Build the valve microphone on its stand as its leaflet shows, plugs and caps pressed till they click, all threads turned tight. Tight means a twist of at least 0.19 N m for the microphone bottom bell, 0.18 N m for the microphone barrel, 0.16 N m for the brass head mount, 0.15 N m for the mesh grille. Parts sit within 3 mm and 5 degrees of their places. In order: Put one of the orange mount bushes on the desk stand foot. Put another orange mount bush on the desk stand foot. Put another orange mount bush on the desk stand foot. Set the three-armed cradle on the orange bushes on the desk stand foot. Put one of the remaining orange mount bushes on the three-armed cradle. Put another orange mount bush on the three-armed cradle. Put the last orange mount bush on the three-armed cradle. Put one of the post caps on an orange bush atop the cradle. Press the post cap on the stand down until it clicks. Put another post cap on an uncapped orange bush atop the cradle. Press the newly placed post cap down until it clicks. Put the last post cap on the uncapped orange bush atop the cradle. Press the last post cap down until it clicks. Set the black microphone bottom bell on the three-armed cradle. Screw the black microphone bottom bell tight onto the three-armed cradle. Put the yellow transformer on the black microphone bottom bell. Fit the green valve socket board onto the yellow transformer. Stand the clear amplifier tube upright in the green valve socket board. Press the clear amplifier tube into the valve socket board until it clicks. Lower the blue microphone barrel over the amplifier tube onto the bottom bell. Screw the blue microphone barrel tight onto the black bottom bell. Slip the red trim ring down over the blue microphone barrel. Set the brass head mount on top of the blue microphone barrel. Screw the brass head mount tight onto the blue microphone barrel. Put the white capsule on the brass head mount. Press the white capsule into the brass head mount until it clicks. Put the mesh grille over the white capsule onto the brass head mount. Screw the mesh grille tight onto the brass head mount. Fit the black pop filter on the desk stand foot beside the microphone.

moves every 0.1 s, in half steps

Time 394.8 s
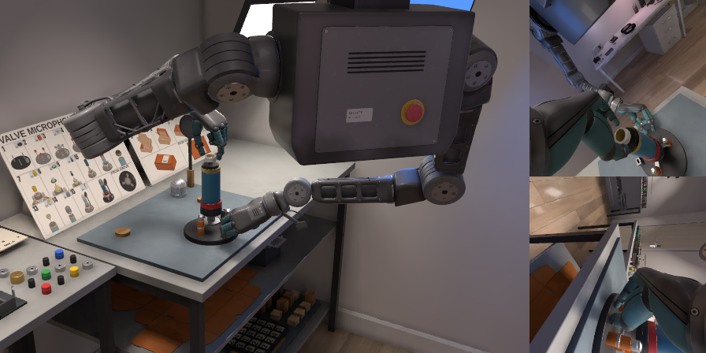C521 R480675595442562553432499427005t514532625i515560626m506544574r490540566e610625579 L467622607503600509415498552023t515479625i515427625m506457574r490460566e416587538

L505492503483500510500
L503496500492500504500
Rt507506499i502489496
L503502500
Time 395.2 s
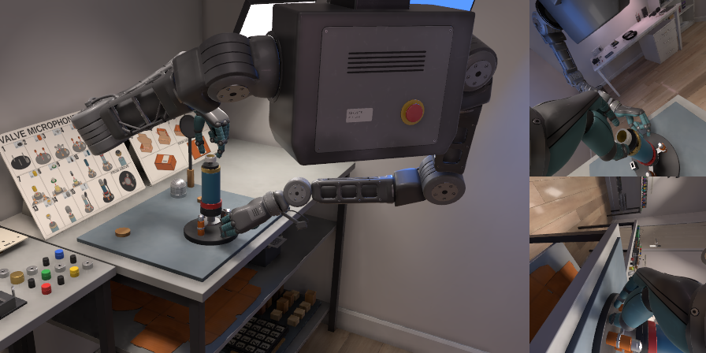C521 R480675596442562553432499427004t514533625i515561626m506544574r490540566e610625579 L467621607499600501415499552023t515479625i515427625m506457574r490460566e417587542

hold
Ri502488496
hold
Rt507505499
hold
hold
Ri502488495
Rt507504499
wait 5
Ri502488497
Lt500487500i500512500
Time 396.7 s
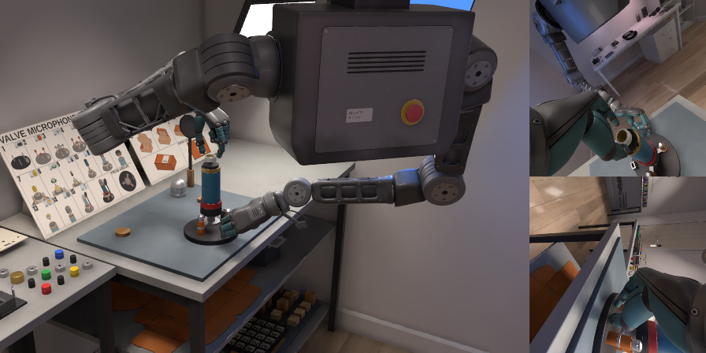C521 R480675596443562553431499427004t514533624i515561625m506544574r490540566e610626578 L468621607499600501415499552023t515479625i515427625m506457574r490460566e417587542

Rt507503499
Lt501491500i501510500
Lt501486496i502514496m500500499r500500499
Lt500497500i500503500m500499500r500500501
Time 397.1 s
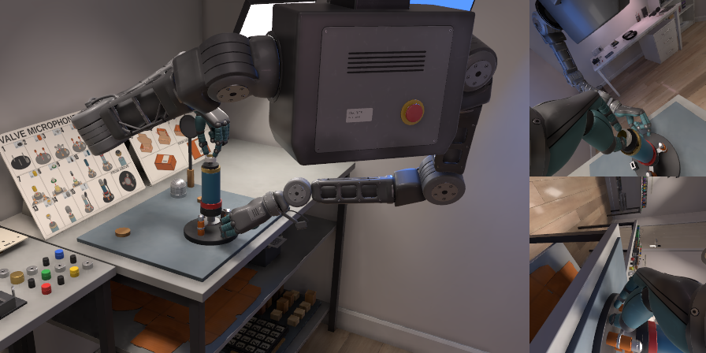C521 R480675596442562553432499427005t514532624i516560625m506544574r490540566e610625578 L468621607499600501415499552003t515466624i516440625m506457574r490460566e417587542

Lt501491497i502510497m500500499r500500499
Lt501494498i502508497m500500498r500499498
Ri502490497 Lt501493497i502510496m500500497r500500497
Rt507505499 Lt499507502i499496501m500500501r500500501
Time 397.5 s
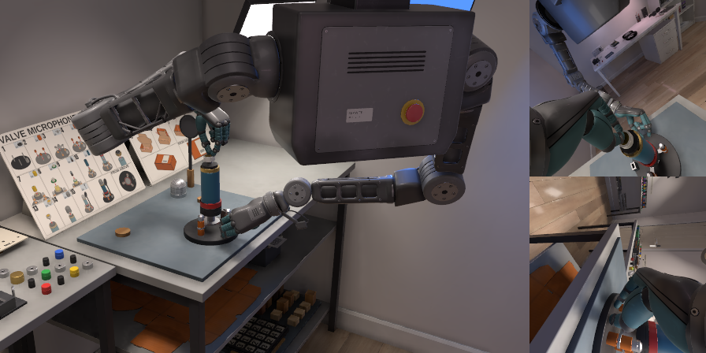C521 R480675596442562553432499427005t514532624i516560625m506544574r490540566e610625579 L468621607499600501415499552000t516457622i517445624m506456572r490459564e417587542

Lt499508503i498495502
Rt508505499 L499504502i498495502
Li499498501
Ri502491497
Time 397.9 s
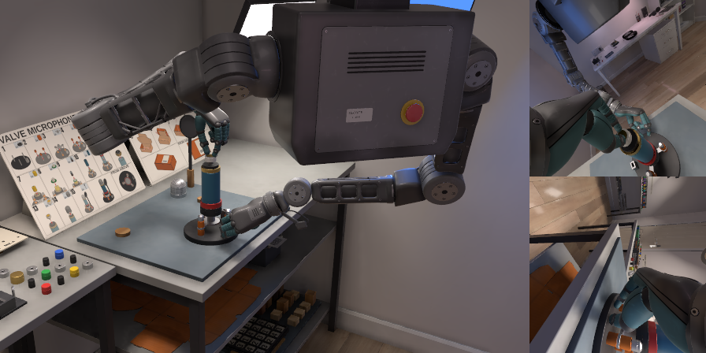C521 R480675596442562553432499427005t514532624i516560625m506544574r490540566e610625579 L467621608499600501415499552001t515464624i515440626m506456574r490460566e417587542

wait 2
Lt500502501i499500500
Rt508505499 L502514497t500502500i500501499
Ri502491498 L502530494
L501536491
L500534493
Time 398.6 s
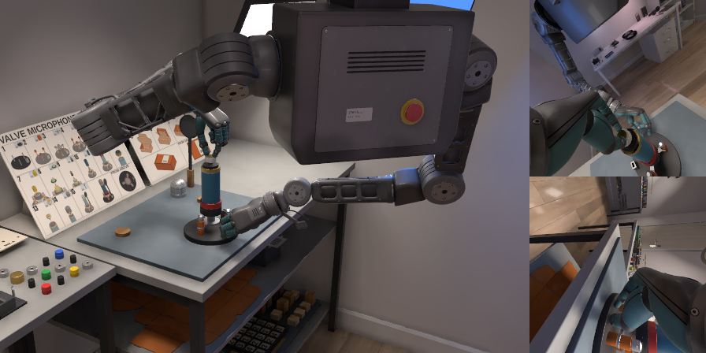C521 R480675596442562553432499427004t514532624i516560625m506544574r490540566e610625579 L468621607500600501415499552003t515466624i516440625m506456574r490460566e417587541

Rt508506499i502492498
Li500501501
L500532493
L501524496t500514501i499486501
L500508500t500516500i499483500
L500498500t500518500i499481500
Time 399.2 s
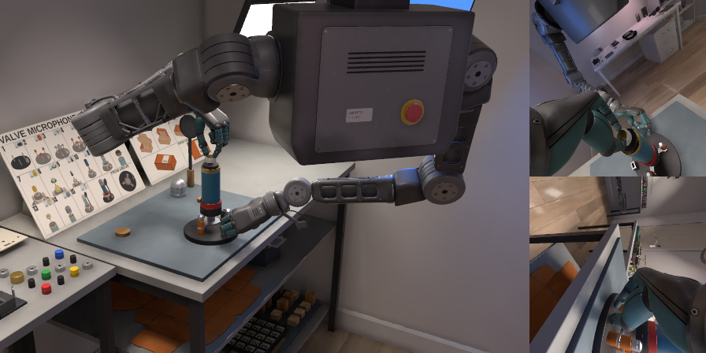C521 R480675596442562553432499427004t514533624i516560626m506544574r490540566e610625579 L467621607500600501415499552013t515474624i516436624m506456574r490460566e417587542

Lt500510500i499483501
Rt508505499i502493497 L503500500t500499500i500498500
L502506501t500496500i500504500
Ri502493498 L503512500t500496500i500506500
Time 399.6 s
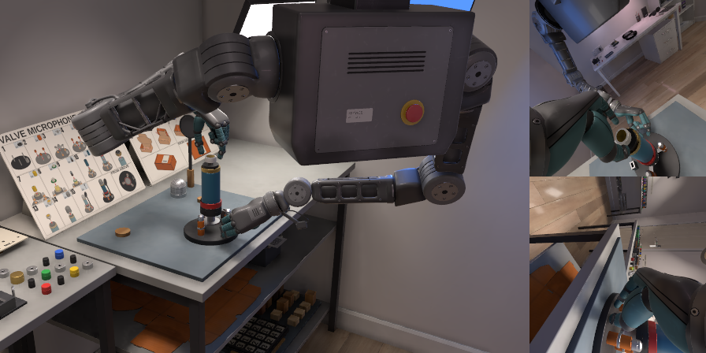C521 R480675596442562553432499427004t514533624i515561625m506544574r490540566e610625579 L467622608499600501415499552026t515481624i515424625m506456574r490460566e418587542

L501518498e498498499
L501518498
Ri502492498
L503504500
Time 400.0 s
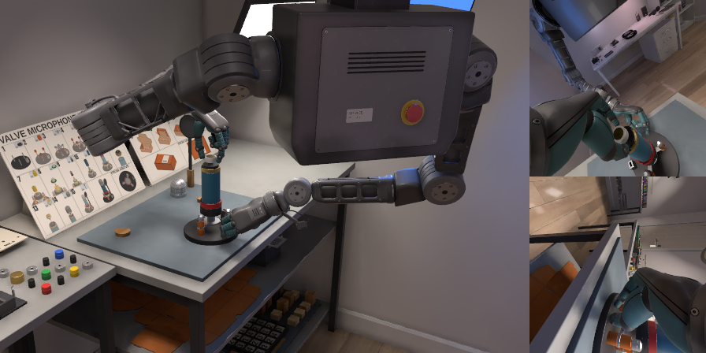C521 R480675596442562553432499427004t514533624i515561625m506544574r490540566e610626579 L467624607499600501415499552022t515479624i515427625m506456574r490460566e417587542

Rt508504499
hold
Lt500496500i500505500
hold
Lt500496500i500505500
